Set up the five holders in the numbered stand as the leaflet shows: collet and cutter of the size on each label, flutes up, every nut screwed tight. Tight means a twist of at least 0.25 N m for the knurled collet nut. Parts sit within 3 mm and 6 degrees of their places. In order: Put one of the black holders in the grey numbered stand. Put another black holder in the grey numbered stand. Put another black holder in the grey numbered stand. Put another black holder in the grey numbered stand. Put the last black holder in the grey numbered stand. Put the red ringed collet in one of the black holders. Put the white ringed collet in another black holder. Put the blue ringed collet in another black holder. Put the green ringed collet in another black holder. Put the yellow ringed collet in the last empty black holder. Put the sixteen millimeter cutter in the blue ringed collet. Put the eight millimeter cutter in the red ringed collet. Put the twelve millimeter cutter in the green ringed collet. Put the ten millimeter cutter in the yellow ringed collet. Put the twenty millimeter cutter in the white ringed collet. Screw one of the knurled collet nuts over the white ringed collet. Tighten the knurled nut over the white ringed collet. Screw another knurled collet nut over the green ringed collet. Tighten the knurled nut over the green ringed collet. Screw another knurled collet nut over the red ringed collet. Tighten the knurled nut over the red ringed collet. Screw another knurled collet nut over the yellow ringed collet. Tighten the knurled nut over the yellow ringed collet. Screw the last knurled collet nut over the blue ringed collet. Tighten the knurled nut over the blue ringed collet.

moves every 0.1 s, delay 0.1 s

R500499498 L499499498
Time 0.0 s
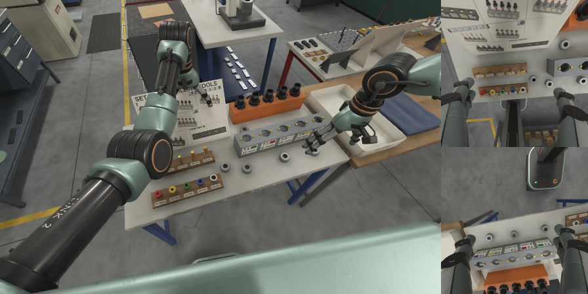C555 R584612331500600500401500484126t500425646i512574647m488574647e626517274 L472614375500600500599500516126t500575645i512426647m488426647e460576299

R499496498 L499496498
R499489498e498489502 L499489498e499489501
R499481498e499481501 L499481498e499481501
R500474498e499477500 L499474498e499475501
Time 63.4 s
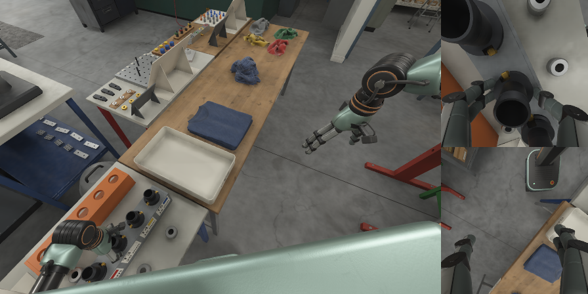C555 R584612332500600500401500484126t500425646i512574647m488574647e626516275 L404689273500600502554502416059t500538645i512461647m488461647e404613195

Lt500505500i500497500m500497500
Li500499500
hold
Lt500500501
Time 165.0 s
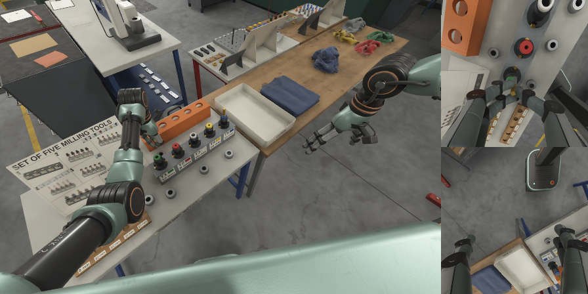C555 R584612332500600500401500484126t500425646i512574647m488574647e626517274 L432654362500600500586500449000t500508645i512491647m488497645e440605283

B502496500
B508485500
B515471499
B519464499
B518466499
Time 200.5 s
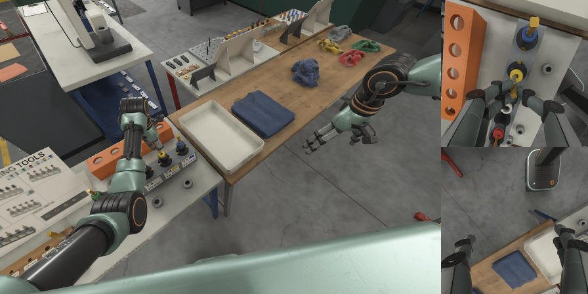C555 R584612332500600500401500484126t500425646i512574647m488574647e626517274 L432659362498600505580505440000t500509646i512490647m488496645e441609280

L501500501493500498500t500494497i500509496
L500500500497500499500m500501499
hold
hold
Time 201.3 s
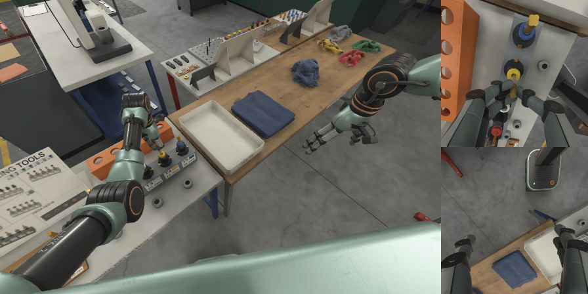C555 R584612332500600500401500484126t500425646i512574647m488574647e626517274 L432659362499600498580499440000t500509645i512490647m488497644e440605284

hold
hold
hold
L500500498501500501500
L500502499502500501500
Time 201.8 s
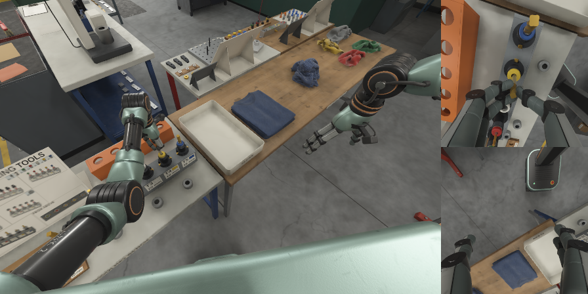C555 R584612332500600500401500484126t500425646i512574647m488574647e626517274 L432659362499600498580500440000t500509645i512490647m488497644e440605284

L500504499503500501500t500496498i500509496m500499500
L499504499
L499505499
L499505499
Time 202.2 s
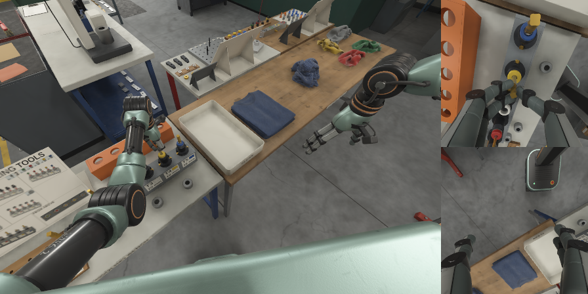C555 R584612332500600500401500484126t500425646i512574647m488574647e626517274 L432661362498600501580502440000t500510645i512490647m488496644e441607282

L499505499
L499504498
L499504498
L499504498
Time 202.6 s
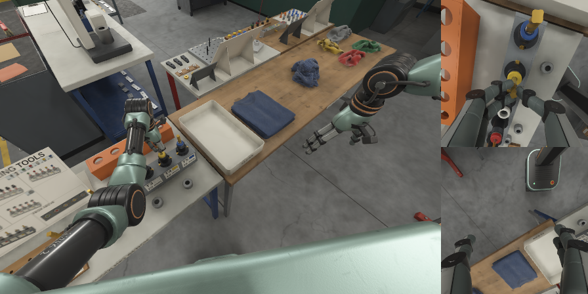C555 R584612332500600500401500484126t500425646i512574647m488574647e626517274 L432663362498600501580502440000t500510645i512490647m488496644e440606282

L499505499
L499505499
L499504499
L499504498
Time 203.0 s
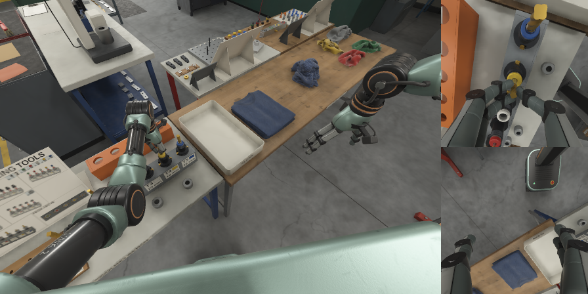C555 R584612332500600500401500484126t500425646i512574647m488574647e626517274 L432666362498600501580502440000t500510645i512490647m488496644e440606282

L499504498
L499505498
L499505499
L499505499
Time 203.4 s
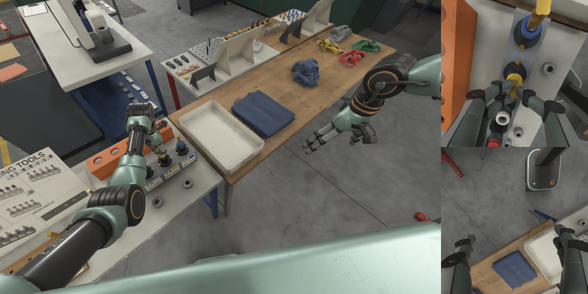C555 R584612332500600500401500484126t500425646i512574647m488574647e626517274 L432668362498600501580502440000t500510645i512490647m488496644e440607282

L500504499
L500504498
hold
L499501498
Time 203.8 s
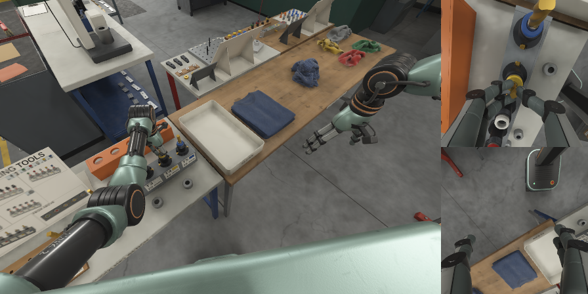C555 R584612332500600500401500484126t500425646i512574647m488574647e626517274 L432670362498600501580502440000t500509645i512491647m488496644e440606282

hold
Lt500495498
Lt500493498i500510496m500501500
Lt500497499i500505498
Lt500501500i500501500m500499500
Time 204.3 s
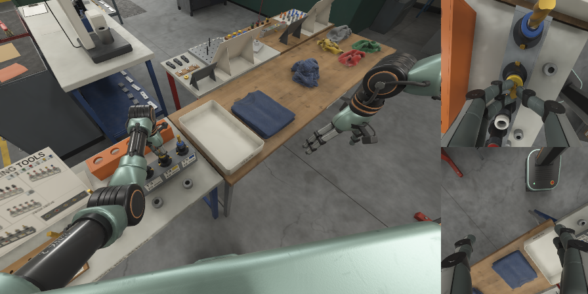C555 R584612332500600500401500484126t500425646i512574647m488574647e626517274 L432670363498600501580502440000t500509645i512491647m488496644e440606282

L499500498t500502500i500499500m500498500
Lt500503500i500497500m500496500
Lt500504500i500496500m500495501
L499499499t500506500i500493500m500492501
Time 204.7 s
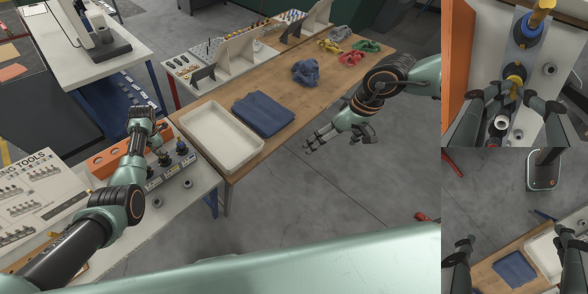C555 R584612332500600500401500484126t500425646i512574647m488574647e626517274 L432671362498600501580502440004t500512646i512488647m488494644e440606282

Li500495500m500492502
Lm500493501
Lm500495501
Lt500501500
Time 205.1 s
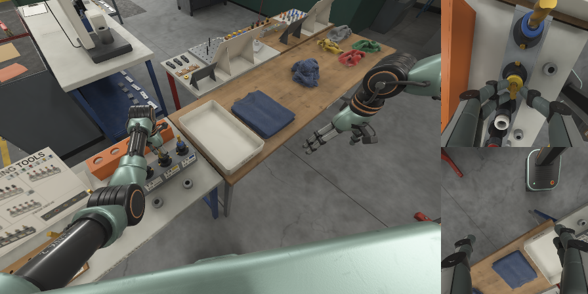C555 R584612332500600500401500484126t500425646i512574647m488574647e626517274 L432671362498600501580502440016t500517646i512483647m488486646e440606282

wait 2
L499498498
hold
L499494498t500505500i500495500m500494501
L499487498
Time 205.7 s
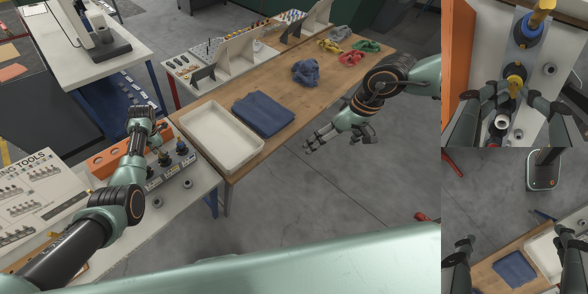C555 R584612332500600500401500484126t500425646i512574647m488574647e626517274 L432670362498600501580502440018t500518646i512483647m488484646e440607282

L499477498m500495500
L499469498
L494469494
L485476487
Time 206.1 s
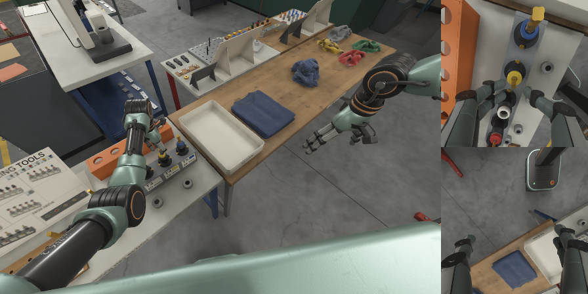C555 R584612332500600500401500484126t500425646i512574647m488574647e626517274 L432662362498600501580502440027t500523646i512478647m488478647e440607282

L475487478499499500500
L467495472499498499500
L461500467
L458501465500499500500
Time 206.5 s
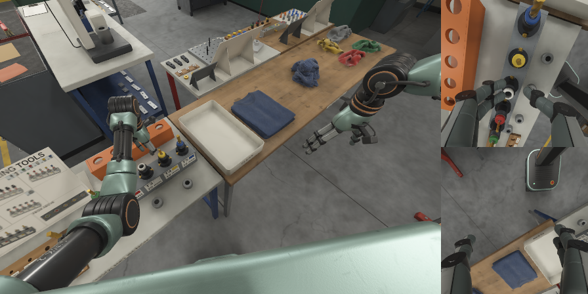C555 R584612332500600500401500484126t500425646i512574647m488574647e626517274 L423656355498600501581502441028t500523646i512478647m488478647e435611276

L457501463500499500500
L457501463500498500500
L455501462
L456501463500499499500
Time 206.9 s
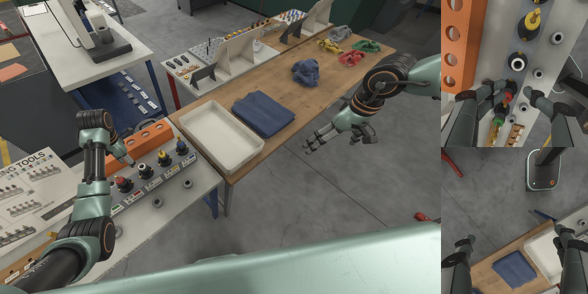C555 R584612332500600500401500484126t500425646i512574647m488574647e626517274 L403656338498600501582502443028t500523646i512478647m488478647e417618260

L456501463499499499500
L457501463499498500500
L457501462500498500500
L456501462
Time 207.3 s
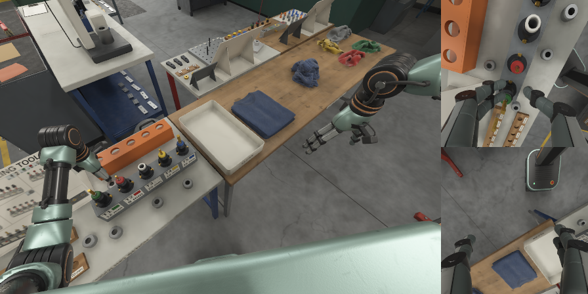C555 R584612332500600500401500484126t500425646i512574647m488574647e626517274 L388657325499600500583501444028t500523646i512478647m488478647e403616248

L457500463500499499500
L457500463500498499500
L456501462
L456501462500499500500
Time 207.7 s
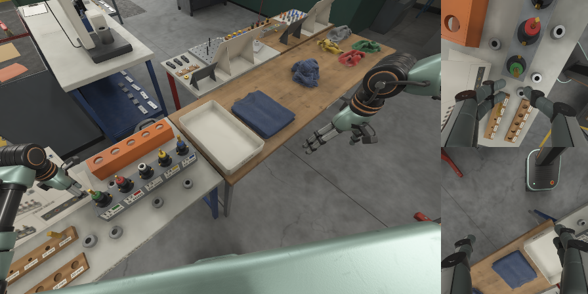C555 R584612332500600500401500484126t500425646i512574647m488574647e626517275 L370658310499600500584501446028t500523646i512478647m488478647e384606231

L456501462500499500500
L457501463500498500500
L458504464
L460510465500499500500
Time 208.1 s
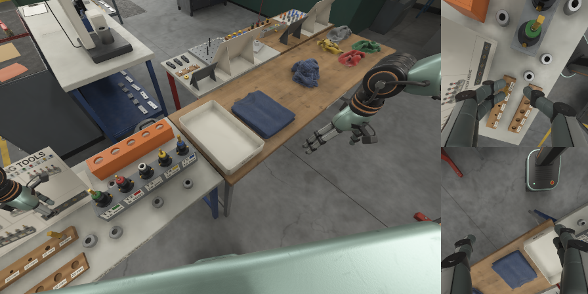C555 R584612332500600500401500484126t500425646i512574647m488574647e626517275 L352659295499600500585501448028t500523646i512478647m488478647e371587218

L467520470500499500500
L475530477500498500500
L485536485
L493536493500499500500
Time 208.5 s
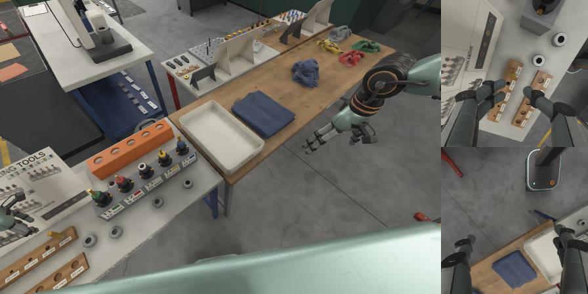C555 R584612332500600500401500484126t500425646i512574647m488574647e626517275 L337667283500600500586500450028t500523646i512478647m488478647e368580215

L498531497
L501525499
L502518499
L501511499
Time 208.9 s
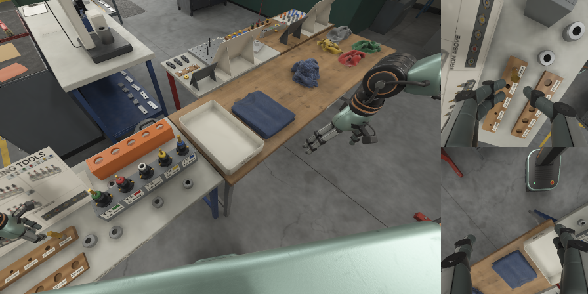C555 R584612332500600500401500484126t500425646i512574647m488574647e626517275 L335680281500600500587500450028t500523646i512478647m488478647e375593218

L501506499
L500502499
hold
hold
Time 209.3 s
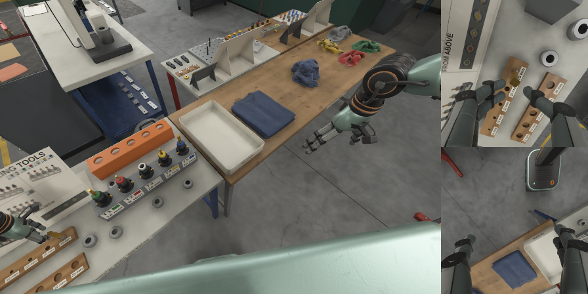C555 R584612332500600500401500484126t500425646i512574647m488574647e626517275 L335684281500600500587500450028t500523646i512478647m488478647e376596219

hold
hold
hold
L502499499
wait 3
